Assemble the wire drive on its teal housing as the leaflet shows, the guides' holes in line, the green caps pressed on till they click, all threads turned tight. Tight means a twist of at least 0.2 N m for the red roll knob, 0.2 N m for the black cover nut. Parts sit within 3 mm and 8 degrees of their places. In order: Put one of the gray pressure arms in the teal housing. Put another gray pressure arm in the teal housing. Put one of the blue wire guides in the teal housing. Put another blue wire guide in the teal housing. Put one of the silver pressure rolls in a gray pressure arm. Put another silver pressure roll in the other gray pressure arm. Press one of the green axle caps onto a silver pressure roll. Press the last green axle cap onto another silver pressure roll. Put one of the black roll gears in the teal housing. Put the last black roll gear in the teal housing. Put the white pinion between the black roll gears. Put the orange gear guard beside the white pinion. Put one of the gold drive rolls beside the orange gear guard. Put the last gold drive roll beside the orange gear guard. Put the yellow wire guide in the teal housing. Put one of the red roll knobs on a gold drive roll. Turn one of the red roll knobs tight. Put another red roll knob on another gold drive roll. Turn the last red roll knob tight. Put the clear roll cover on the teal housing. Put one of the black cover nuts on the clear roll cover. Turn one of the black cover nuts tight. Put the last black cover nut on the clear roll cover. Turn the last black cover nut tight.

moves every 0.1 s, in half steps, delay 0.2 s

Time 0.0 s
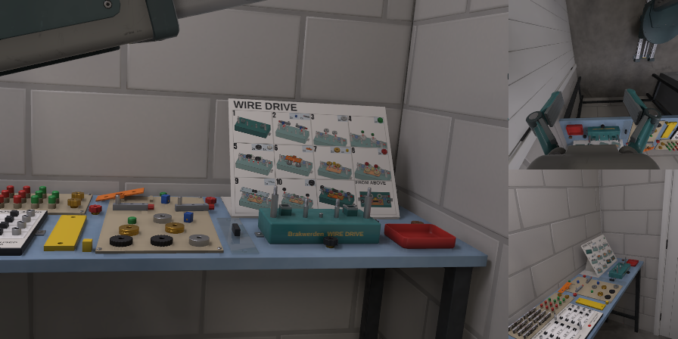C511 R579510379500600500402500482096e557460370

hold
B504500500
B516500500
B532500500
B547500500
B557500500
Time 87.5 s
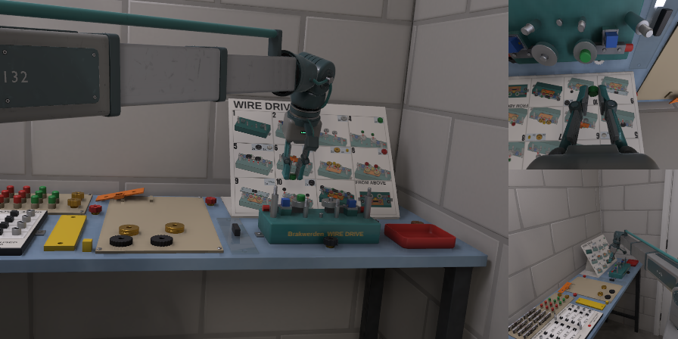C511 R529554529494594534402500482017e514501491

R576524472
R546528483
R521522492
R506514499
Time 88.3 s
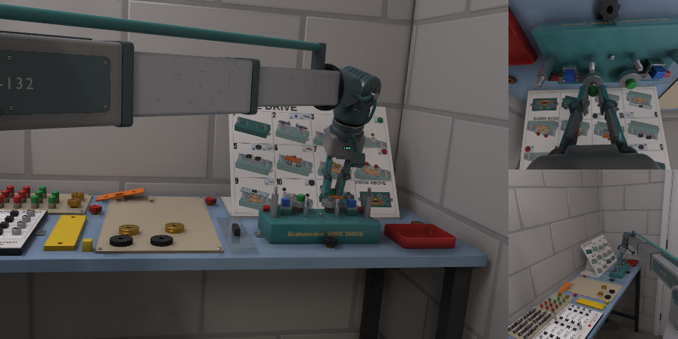C511 R548559522494594534402500482017e534506485

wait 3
R500502500
R500506500
R500510500
R500514500
R500514500
R500514500
R500516500
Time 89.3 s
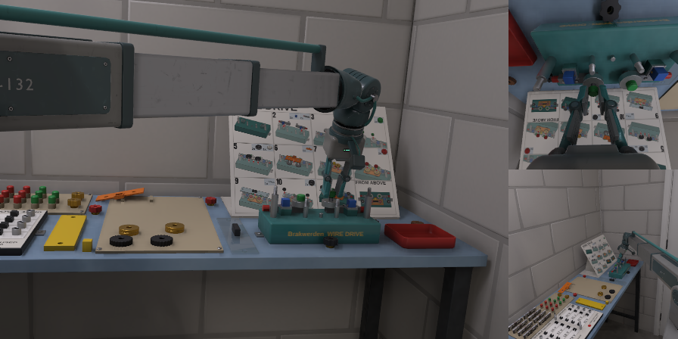C511 R548561522494594534402500482017e534508485

R500516500
R500516500
R500520500
R500524500
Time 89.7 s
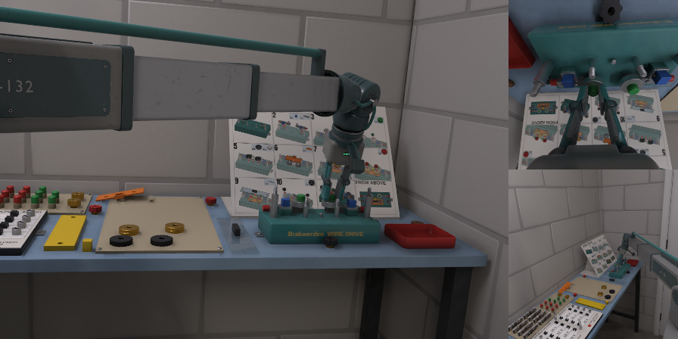C511 R548562522494594534402500482017e534509485

R500528500
R500532500
R500536500
R500538500
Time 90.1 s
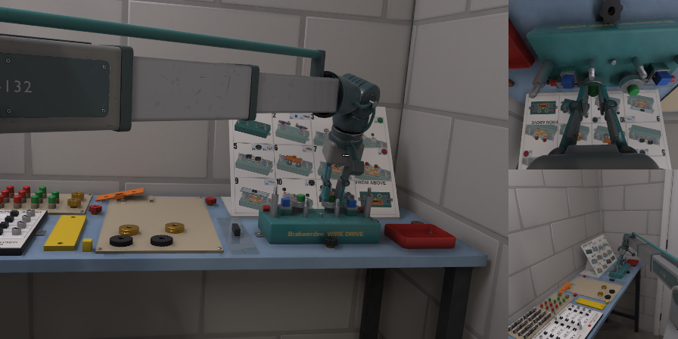C511 R548563522494594535402501482017e534510485

R501504502498500501500
hold
hold
hold
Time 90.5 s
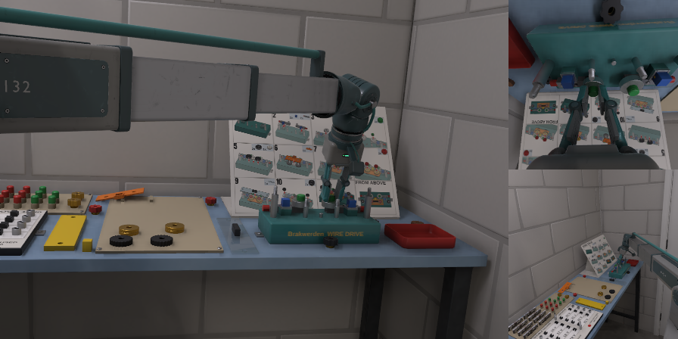C511 R548563522494593535402501482017e534510485

hold
hold
R501502502
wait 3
R500500500
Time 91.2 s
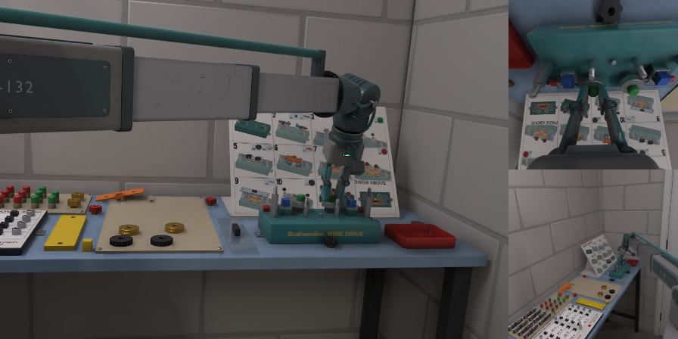C511 R548563522494594534402500482017e534509485

hold
hold
hold
R500500500500500500510
R500500500500500500507
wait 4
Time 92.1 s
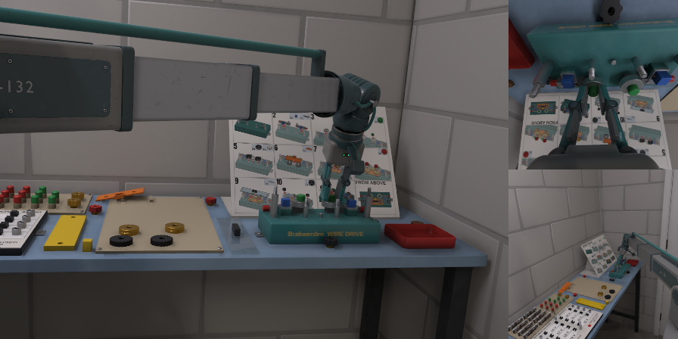C511 R548563522494594534402500482024e533509485

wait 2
R501486495498500501500
R498468485497500499526
R485442470495498499500
R465428456492496498500
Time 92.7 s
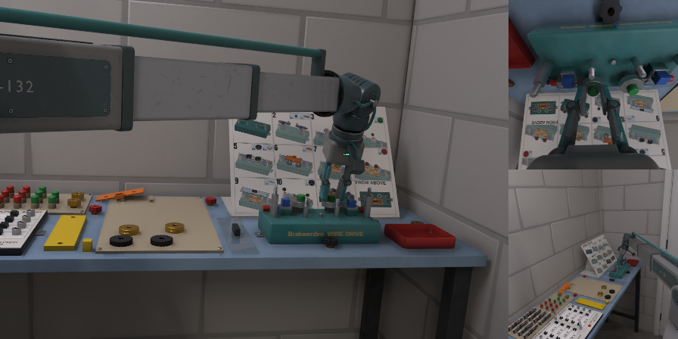C511 R548562522494594534402500482024e534509485

R432434447489494497500
R405454444486494496500
R383478445486494496500
R373496449486494496500
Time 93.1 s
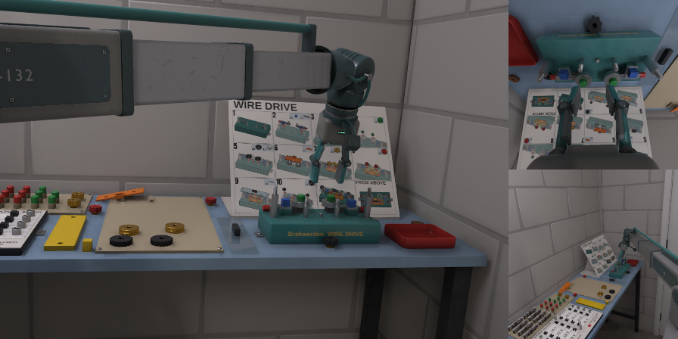C511 R541551514495595529402500480049e529499480

R370508451486494496500
R369514453486492496500
R369514453486492496500
R369514453487492498500
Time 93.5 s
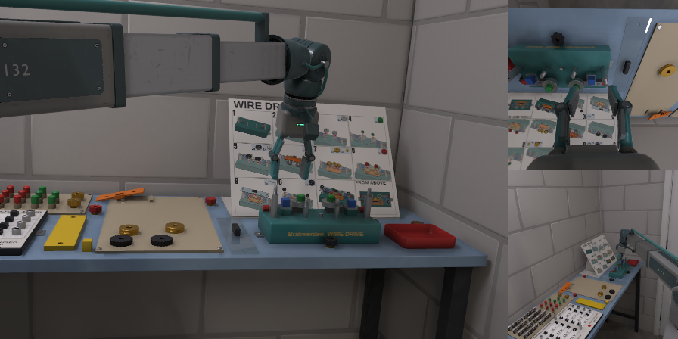C511 R519550506496598521403501477050e508496475

R370514455487494498500
R369516453487494498500
R369516453486494496500
R370518455487492498500
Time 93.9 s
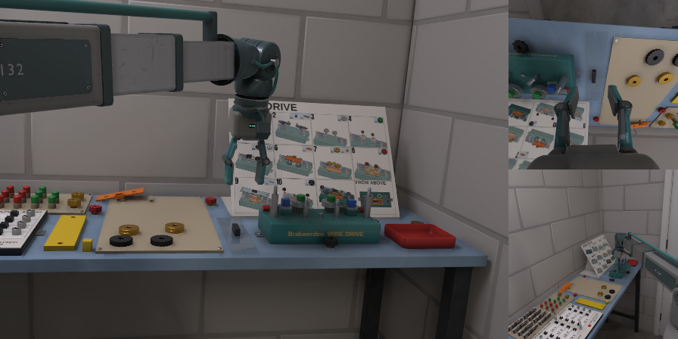C511 R497552498497599514404501472050e487497470

R373530456487492498500
R381544458487494498500
R401564465487494498500
R427574473487494498500
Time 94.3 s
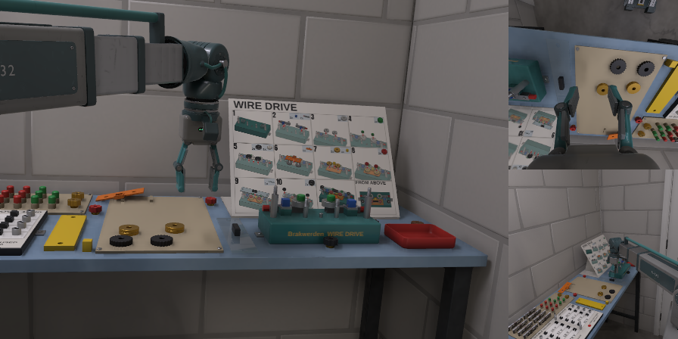C511 R475556490499600506405501468050e466500465

R457572486
R480558493
R494536497
hold
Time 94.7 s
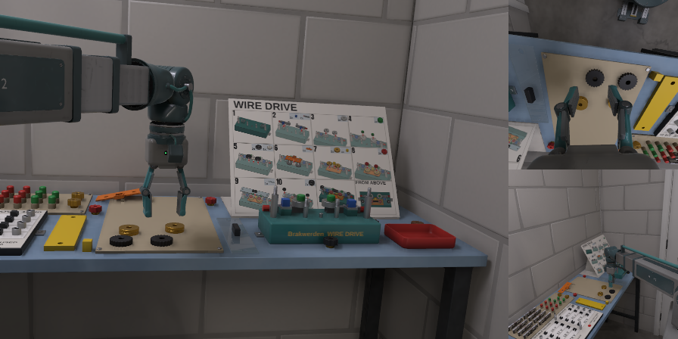C511 R463568486500600500406500466050e453509463

R500506500
hold
hold
hold
hold
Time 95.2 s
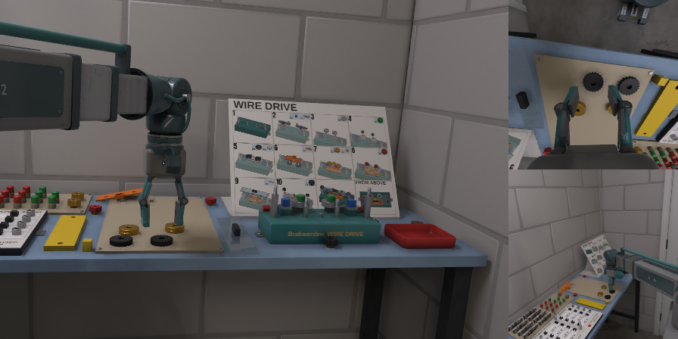C511 R462571486500600500406500465050e452513463

R500512500
R500524500
R500532500
R500532500
R499528498
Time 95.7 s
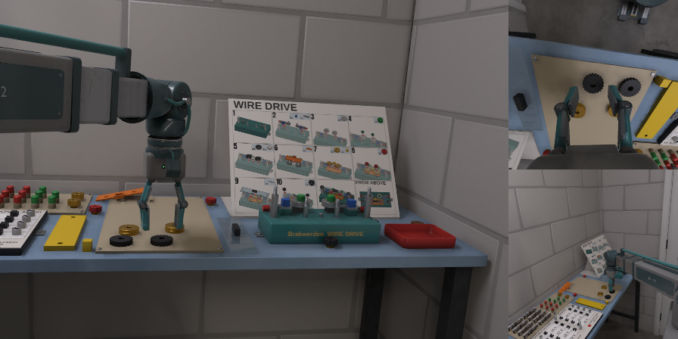C511 R462574486500600500406500465050e452516463

R499524498
R500518500
R500514500
hold
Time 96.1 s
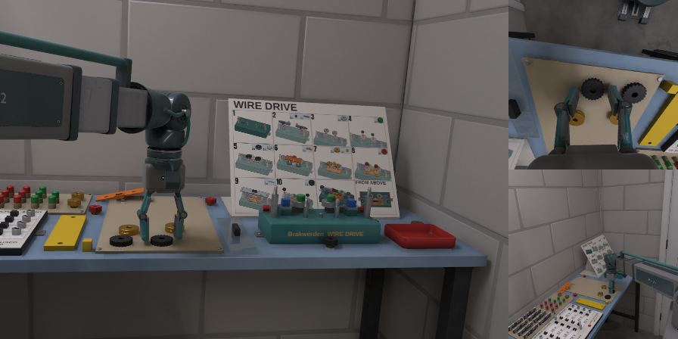C511 R462579485500600500406500465050e452519463

hold
R500500500
R500500500500500500483
hold
hold
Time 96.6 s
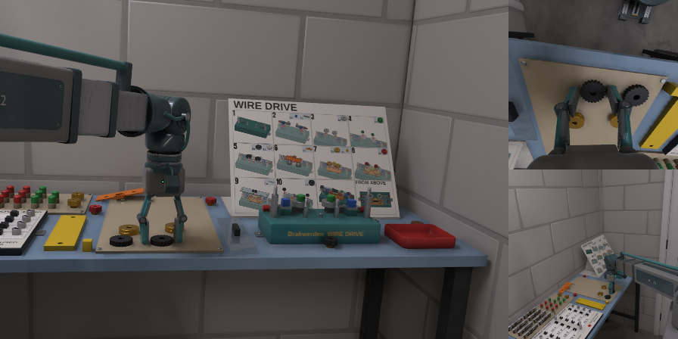C511 R462580485500600500406500465050e452520463

hold
hold
hold
R500500500500500500494
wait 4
R501482502
R504462502500498500500
R517436506500494500500
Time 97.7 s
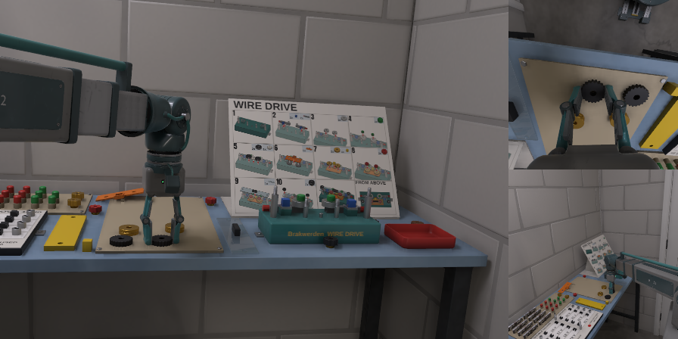C511 R462580485500600500406500465038e452520463

R534418510500490500500
R560414520500488500500
R583418531500486500500
R603434538500484500500
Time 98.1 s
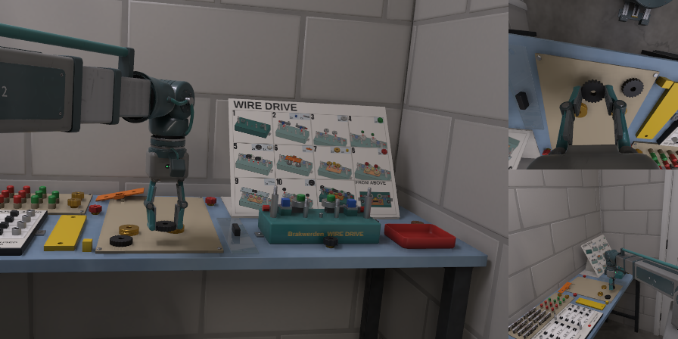C511 R465571486500600500407500463038e454513464

R615448542500484500500
R619458542500484500500
R622462543499486498500
R620464544499486498500
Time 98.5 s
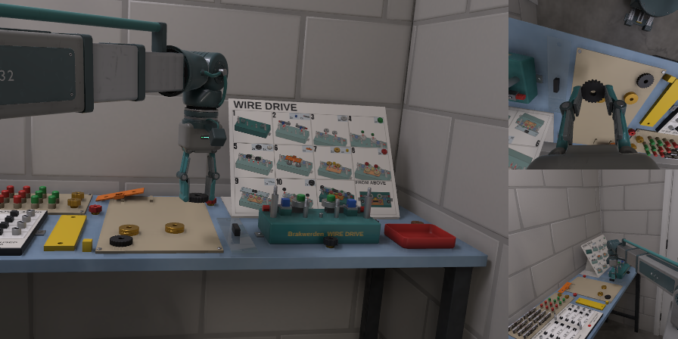C511 R480558492499600500411499455038e468502470

R621466545499486498500
R623468544500484500500
R623468544500484500500
R623478544500484500500
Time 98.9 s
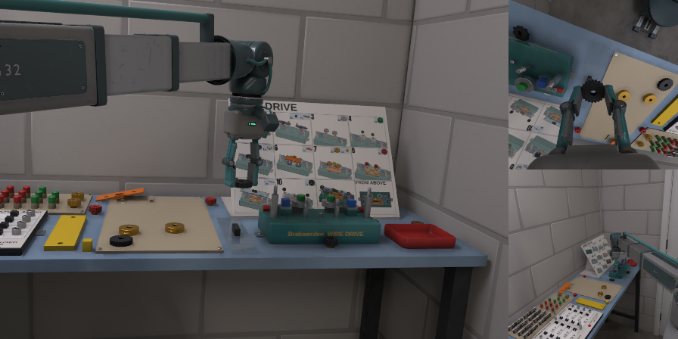C511 R501552499500600500415500447038e487497479

R619494542502486499500
R602524536502486499500
R578548527502488499500
R545556518
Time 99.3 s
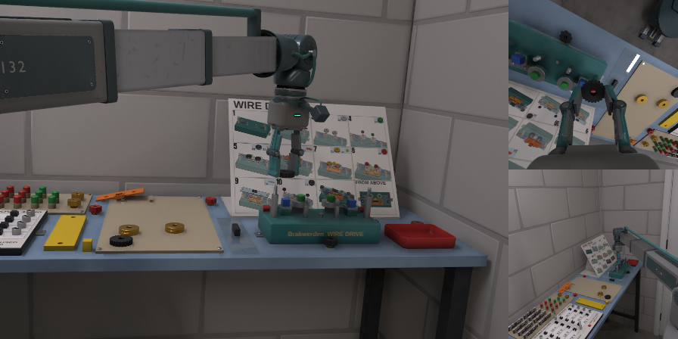C511 R524548508499600500421499439038e511494489

R521550509499496498500
R506532503
R502516499
R500506500
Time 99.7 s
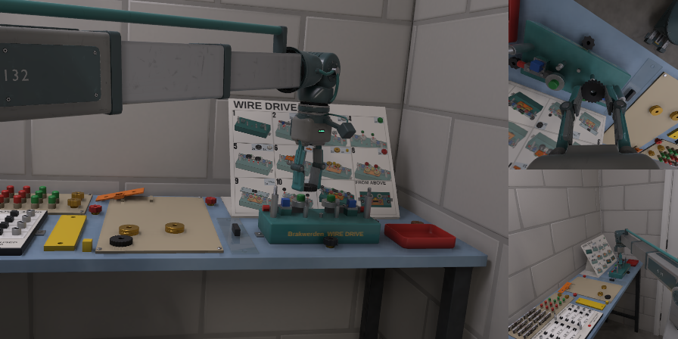C511 R532556511499600500424500435038e517500491

hold
hold
hold
hold
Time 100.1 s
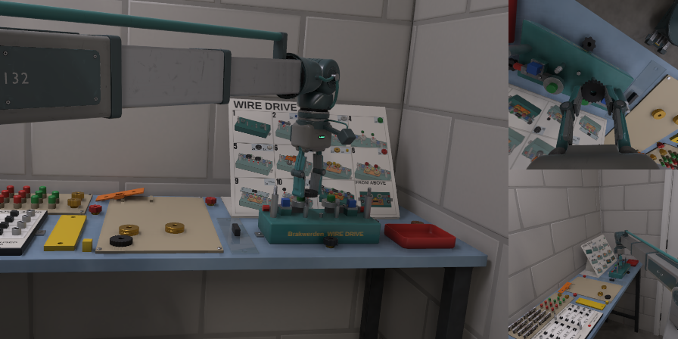C511 R532558511500600500424500435038e517502491

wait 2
R500502500
R500508500
R500512500
R500514500
R500514500
R500514500
R500514500
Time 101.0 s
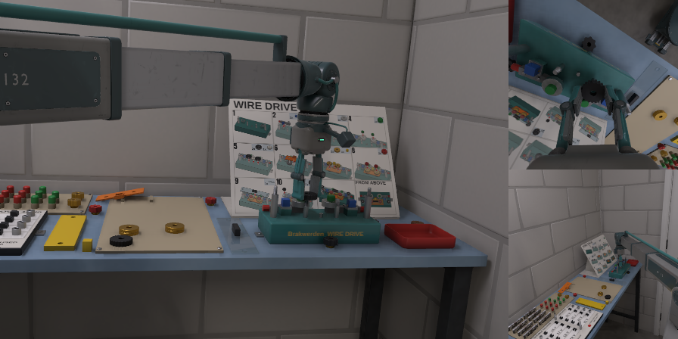C511 R532560511500600500424500435038e517504491

R500512500
R500512500
R500512500
R500514500
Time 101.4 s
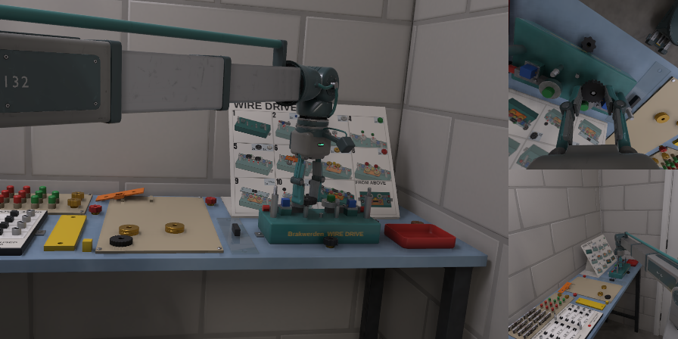C511 R532562511500600500424500435038e517506491

R500514500
R500514500
R500514500
R500514500
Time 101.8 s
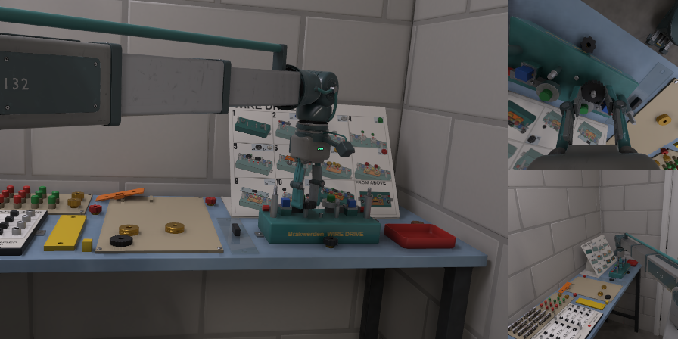C511 R532565511500600500424500435038e517508491

R500514500
R500514500
R500514500
R500514500
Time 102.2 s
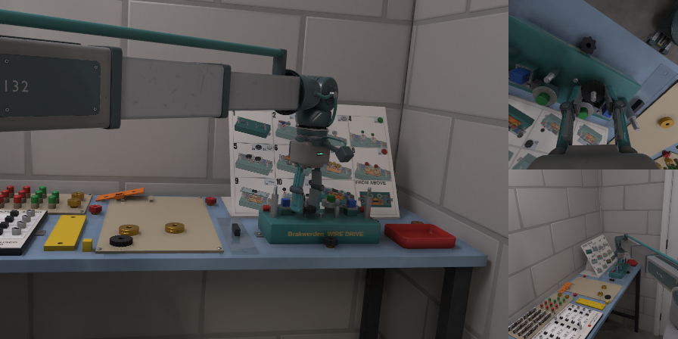C511 R532567511500600500424500435038e517510491

R500514500
R500510500
R500506500
hold
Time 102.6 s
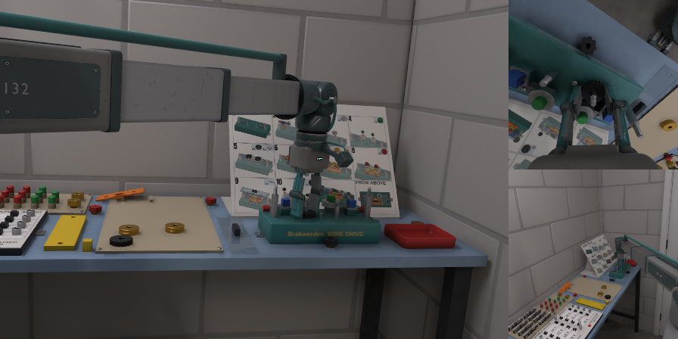C511 R532569511500600500424500435038e517512491

hold
R500502500500500500510
R500502500500500500507
hold
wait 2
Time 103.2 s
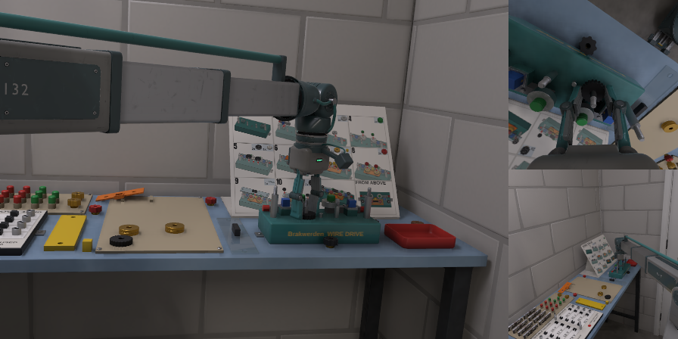C511 R532570511500600500424500435038e517512491

hold
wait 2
R500482500
R497462499500504500505
R495428499500512500500
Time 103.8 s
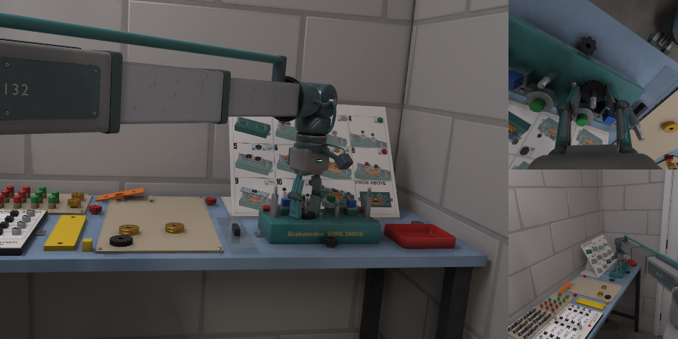C511 R532570511500600500424500435045e517513491

R489404497500522500500
R477388492500530500500
R460384486500534500500
R431404477500536500500
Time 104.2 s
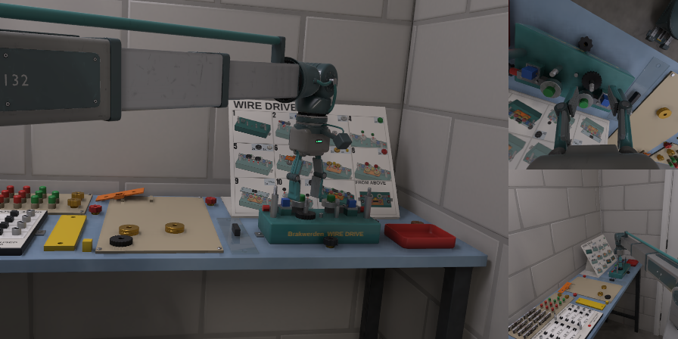C511 R531558510500600500419500441050e516504491

R404432470500536500500
R386476462500536500500
R377508460500536500500
R376532458501536502500
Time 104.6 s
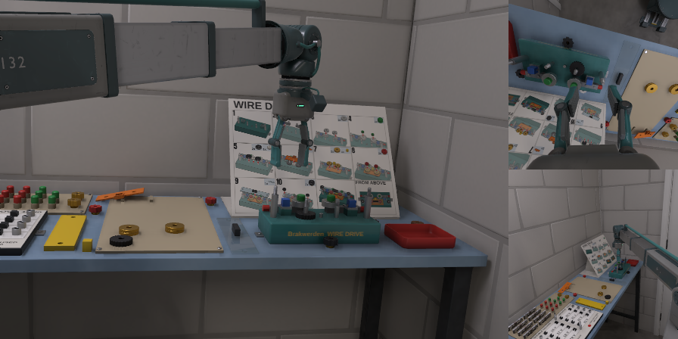C511 R517542506500600500407500462050e502488486

R376540458501536502500
R376542458501536502500
R377542460498534501500
R376544461498534501500
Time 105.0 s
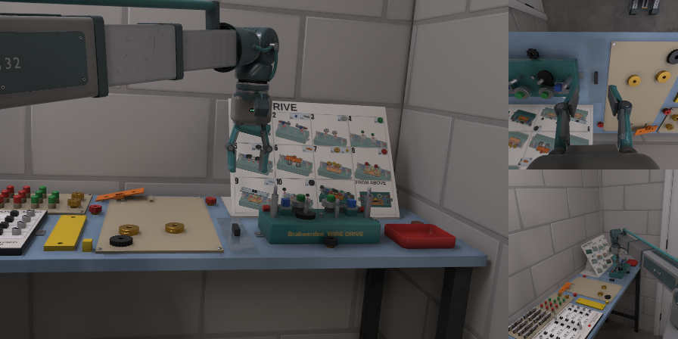C511 R498547500500600500402500480050e487492479

R376544461498536501500
R376542458500536500500
R376542458501536502500
R376544458501536502500
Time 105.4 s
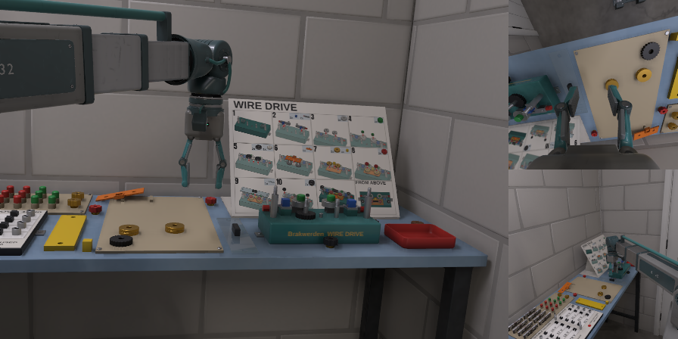C511 R477555493500600500400500501050e468498472

R380544461501536502500
R391546464500532500500
R405548467500528500500
R433546476500520500500
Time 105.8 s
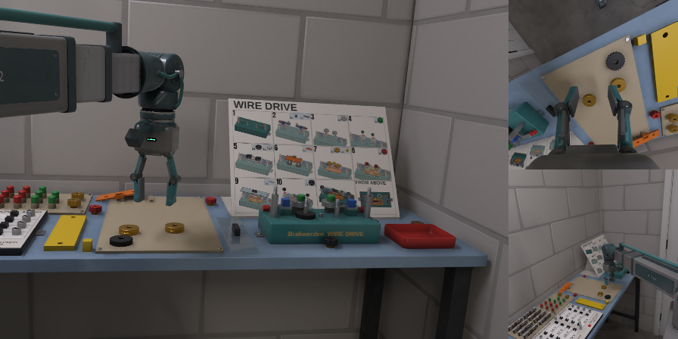C511 R456562486500600500403500522050e449505464

R460540486
R483528494
R495516499
hold
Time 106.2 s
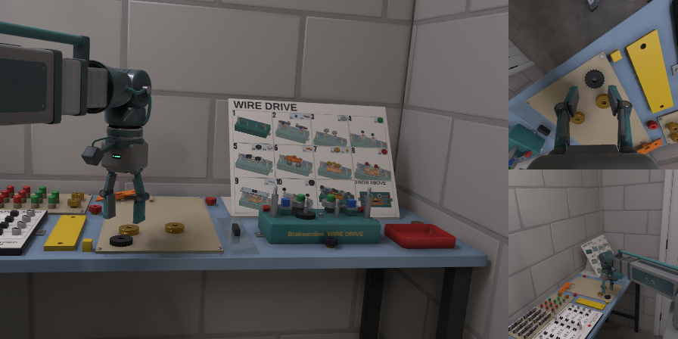C511 R445570482501600500406501533050e437511458

hold
hold
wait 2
R500512500500496500500
R500524500500492500500
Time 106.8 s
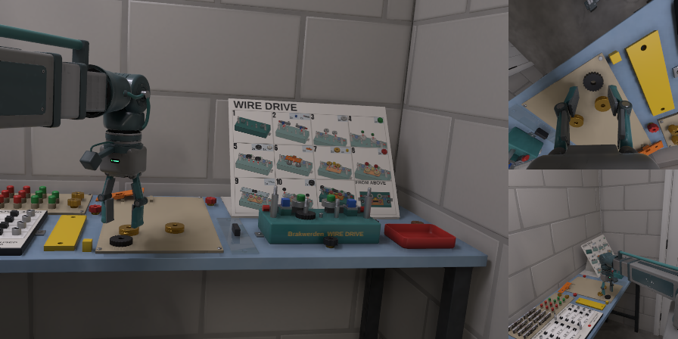C511 R445571482500600500406500533050e437513458

R500532500500488500500
R500532500500486500500
R500528500
R500524500
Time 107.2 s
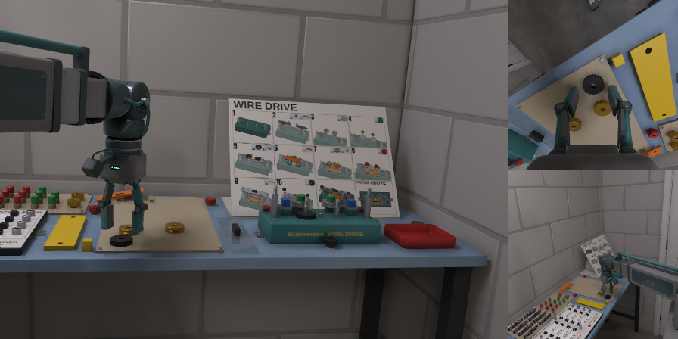C511 R445575482500600500404500529050e437515458

R500520500
R500516500
hold
hold
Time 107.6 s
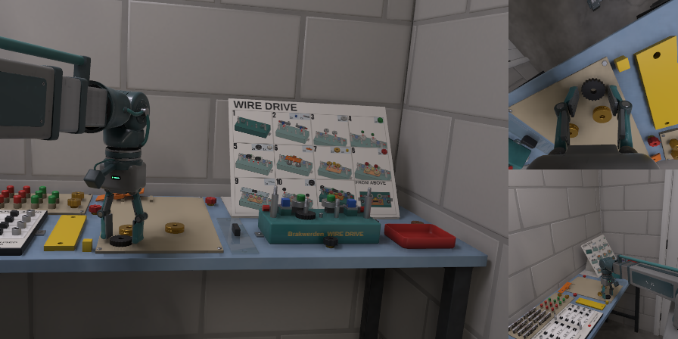C511 R445579482500600500403500525050e437519458

hold
R500500500500500500483
hold
hold
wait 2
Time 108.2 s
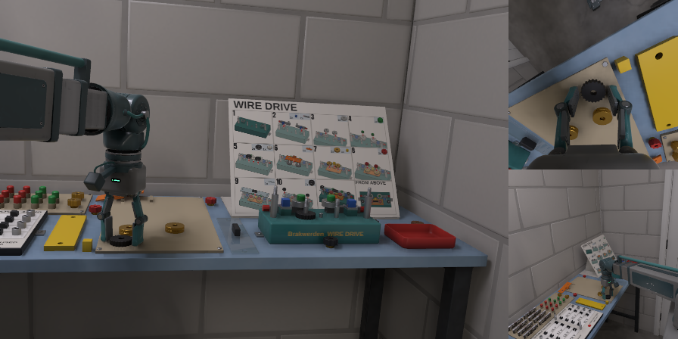C511 R445580482500600500403500525049e437520458

hold
hold
R500500500500500500493
R500500500500500500504
hold
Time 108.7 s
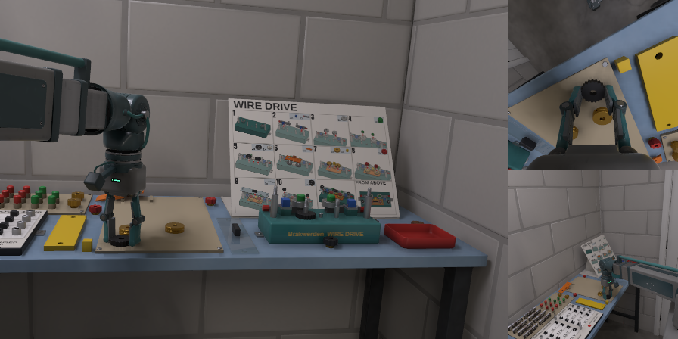C511 R445580482500600500403500525038e437520458

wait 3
R500482500
R502460499
R508428502
R516406504500502500500
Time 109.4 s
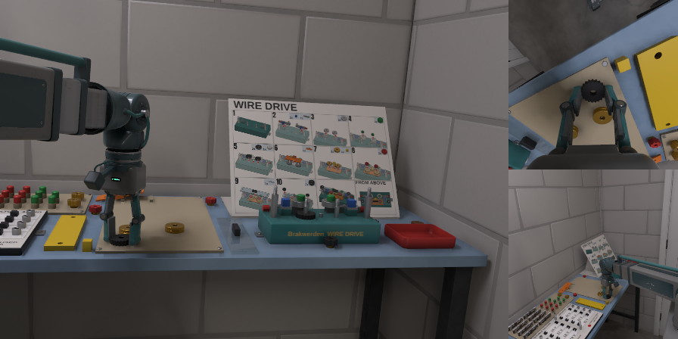C511 R445578482500600500403500525038e437520458

R537392511
R557392518
R584410525500502500500
R604432532498504501500
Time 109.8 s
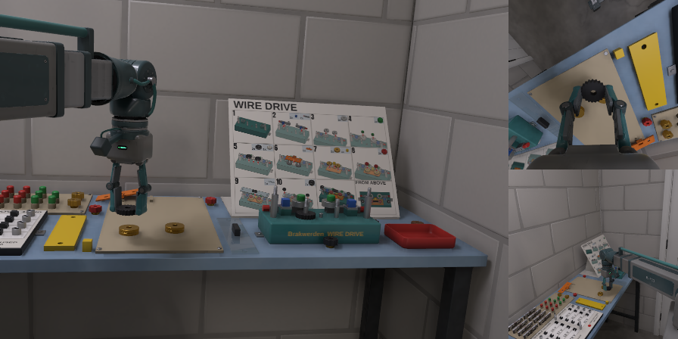C511 R450560483500600500403500526038e441504460

R621460537
R630478540500504500500
R632490541
R632494541
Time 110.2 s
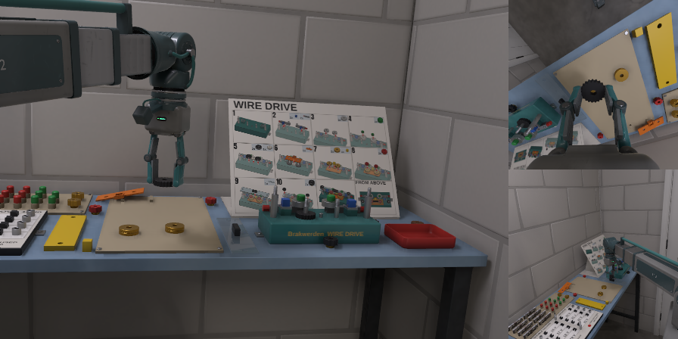C511 R466551488499600500404499528038e453497465

R632496541499502498500
R631496539
R631496539500504500500
R631496539
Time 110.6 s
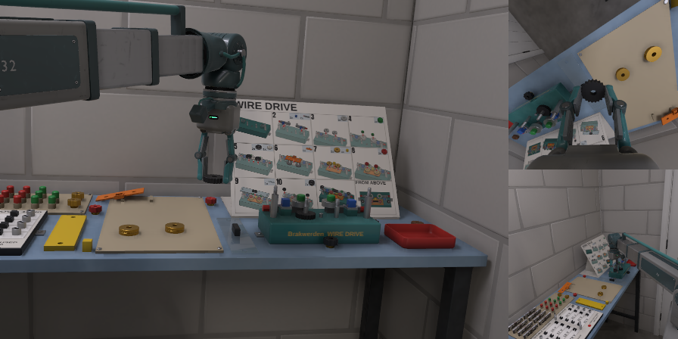C511 R491550496499600500404500529038e478495475

R631494539502504499500
R630494540
R630494540
R631496539499502498500
